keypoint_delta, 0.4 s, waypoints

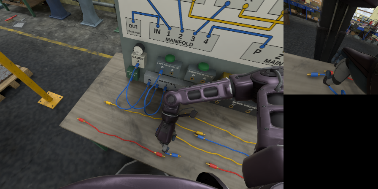R 117 538 114, 30 92 -26, -59 -3 -80, 18, tips 14 18 91, 14 61 91, 5 36 62, -8 34 55, -18 32 50. Base. Head 2 56. Camera 1446, 0 83 56, 100 0 0

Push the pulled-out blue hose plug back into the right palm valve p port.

R486563463503502540529502528t500500500i500500500m500500500r500500500l500500500 B500500500
